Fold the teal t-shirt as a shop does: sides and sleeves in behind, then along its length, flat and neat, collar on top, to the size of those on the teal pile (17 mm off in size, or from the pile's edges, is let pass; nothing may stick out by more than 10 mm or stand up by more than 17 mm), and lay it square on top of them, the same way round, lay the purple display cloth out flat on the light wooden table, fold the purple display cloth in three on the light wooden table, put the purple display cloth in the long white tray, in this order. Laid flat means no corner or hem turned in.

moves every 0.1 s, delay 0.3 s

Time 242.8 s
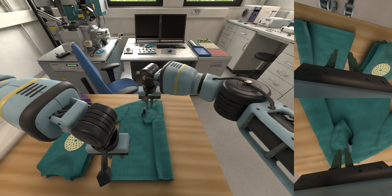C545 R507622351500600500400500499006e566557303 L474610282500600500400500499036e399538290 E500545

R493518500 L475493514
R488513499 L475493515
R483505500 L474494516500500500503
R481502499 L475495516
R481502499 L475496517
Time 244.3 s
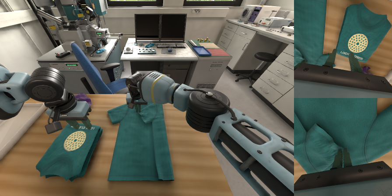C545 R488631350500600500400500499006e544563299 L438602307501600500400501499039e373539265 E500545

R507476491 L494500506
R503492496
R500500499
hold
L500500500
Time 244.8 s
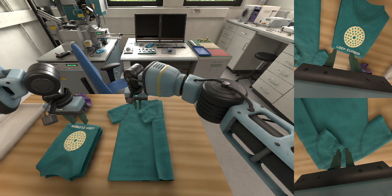C545 R489619347500600500400500499014e551556301 L433602311500600500400500499039e372540264 E500545

hold
hold
R503498489500500500503 L499500505
R506495477500500500506 L499500509500500500503
R509493469 L500500512
R508492465500500500503 L501501514
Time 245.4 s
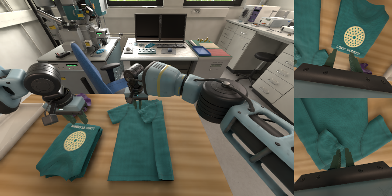C545 R490619345500600500400500499015e554556302 L433602312500600500400500499039e372540264 E500545

R506493461 L501502517e508496511
R503493458500500500503 L502503518
R500494456 L504503520
R498493454 L506504521500500500503
R495496453 L507506523
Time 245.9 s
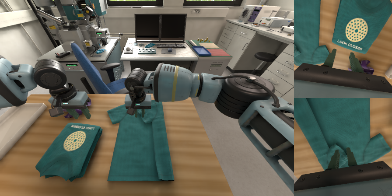C545 R493615325500600501400500499026e567553303 L434602320500600500400500499042e376538269 E500545

R491498454499500500504 L509508524
R488500455 L510509524
R486501456e485498500 L511510523
R484503459 L512511522
R483504462 L513512521
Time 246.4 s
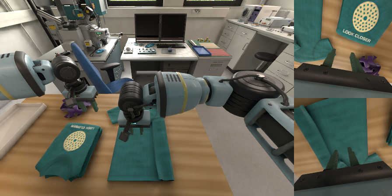C545 R490613301500600501400500499030e568552303 L438606332500600500400500499045e383540278 E500545

R482507466 L513514519
R482508470 L513514518
R483509474 L513515515e518506513
R483510478 L512515513e517504511
R485511483 L511515510
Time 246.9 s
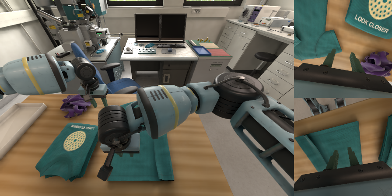C545 R482616281500600500400500499030e556553302 L444613343500600500400500499045e393544287 E500545

R487512487 L510515509
R489512491 L508516506
R490511493 L507514505
R492510495 L506513502
R494508497 L505511501
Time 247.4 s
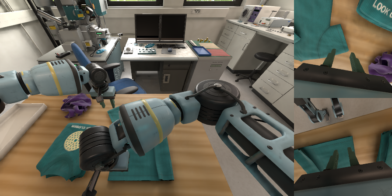C545 R474622273500600500400500499030e546558300 L450622349500600500400500499045e401548292 E500545

R497505499 L503506501
hold
hold
hold
R500505499 L500505499
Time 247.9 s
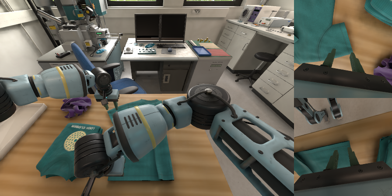C545 R472626271500600500400500499030e543560299 L452626349500600500400500499045e403551293 E500545

R499510498 L500510499
R498514497 L500514499
R498516497 L500515500
R498515497 L500515499
R499512498 L501512499
R499507499 L501506500
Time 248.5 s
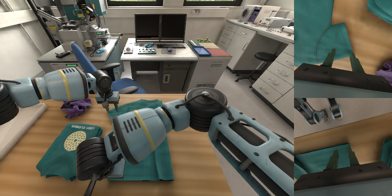C545 R471631270500600500400500499030e542563298 L452631349500600500400500499045e404553293 E500545

hold
hold
R500503500 L500501500
R500502500 L500502500
hold
hold
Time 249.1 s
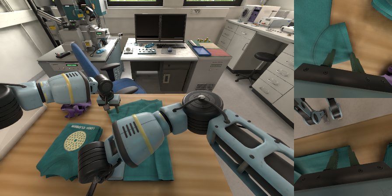C545 R471634270500600500400500499030e541564298 L452635349500600500400500499045e404555293 E500545

hold
L500502500
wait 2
R501502500500500500494 L501502500500500500492
R502502500500500500490 L502502500500500500490
R503502500 L503502500500500500495
R503502500500500501496 L503502500500500500490
R503502501 L503502500499500500495
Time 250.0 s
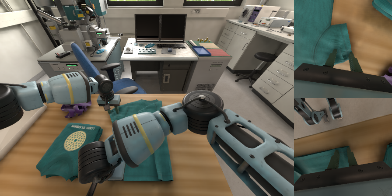C545 R471634270500600500400500499020e542564298 L453635349500600500400500499035e405555293 E500545

R503502501500500500495 L502502500499500500497
R503502500 L502502500
R503502500500500500497 L503502500500500500492
R504502500 L503502500e503497502
R504502501500500500495 L503502500500500500496
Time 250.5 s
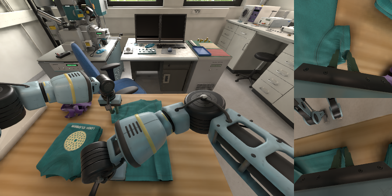C545 R472634270500600500400500499011e543564298 L454635349500600500400500499023e406556294 E500545

R504502501 L504502500
L503502500500500500496
R502502500 L503502500
L503502500500500500495
L503502500
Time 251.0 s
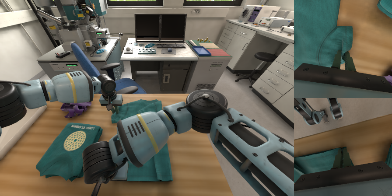C545 R473633270499600500400499499004e544564299 L456634349500600500400500499008e407554295 E500545

L503502500
hold
hold
hold
hold
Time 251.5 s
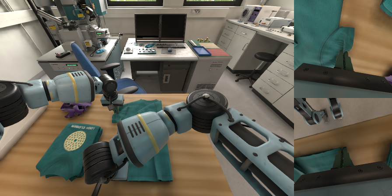C545 R474633269499600500400499499004e544564299 L458634349500600500400500499004e408555295 E500545

Le497510498
Le496517497
Le496519496
Le497518496
L499501500e498515497
R502498501500500501500 L500494500500500501500e500505499
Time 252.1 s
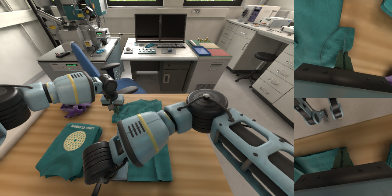C545 R474633269499600500400499499004e544564299 L458634349500600500400500499004e407559294 E500545

R502494500500500503500 L502487500500500502500
R502493500500500505500 L506482500500500502500
R503493500500500505500 L507483499500500502500
R504493500500500505500 L509482500500500503500
R504493500500500506500 L511482500
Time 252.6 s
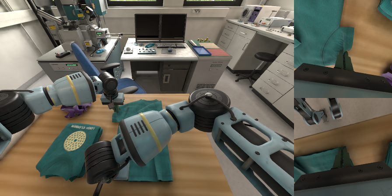C545 R474632269496600500400496499004e547563299 L459630349498600500400498499004e407561294 E500545

R505494500500500507500 L514481501500500503500
R506493500500500507500 L517481500500500503500
R507493500500500507500 L520482500500500503500
R508493500500500507500 L522483500500500503500
R509494500499500507500 L524485500499500504500
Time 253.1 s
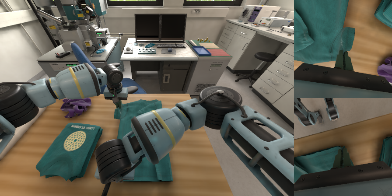C545 R477628269484599500401484499004e555563301 L465620349493600500400493499004e413557297 E500545

R510495500500500507500 L526487500500500504500e528490508
R511496500500500507500 L528490501500500504500e529491506
R511497499500500507500 L529493500500500503500e531494506
R511498500500500508500 L530497500500500503500
R511499500500500508500 L529500500500500504500
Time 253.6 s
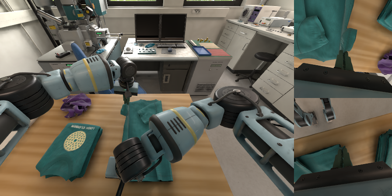C545 R482625270472596500404472499004e567563302 L479612349486599500401486499004e426552301 E500545

R511500500500500508500 L528504500500500504500
R510501499500500507500 L527507500500500503500
R509503499500500507500 L525510500500500503500
R508503500500500507500 L523511500501500503500
R508504500500499507500 L520513500501500503500
